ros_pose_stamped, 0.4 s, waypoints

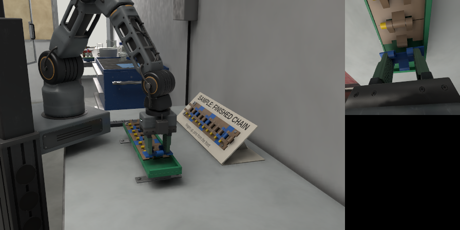R 88 -413 97, 0 1 -100, 85 -52 -1, 42. Base. Camera -567 -982 459, 75 59 -29, 62 -78 2
pose: {position: {x: 0.0880, y: -0.4133, z: 0.0965}, orientation: {x: -0.873, y: -0.488, z: -0.003, w: 0.004}}
gripper: {position: 0.0415}
base: {forward: 0.0000, left: 0.0000, turn_left: 0.000}

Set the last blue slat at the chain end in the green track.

pose: {position: {x: 0.0779, y: -0.4272, z: 0.0848}, orientation: {x: -0.885, y: -0.465, z: -0.001, w: 0.000}}
gripper: {position: 0.0318}
base: {forward: 0.0001, left: 0.0000, turn_left: 0.001}
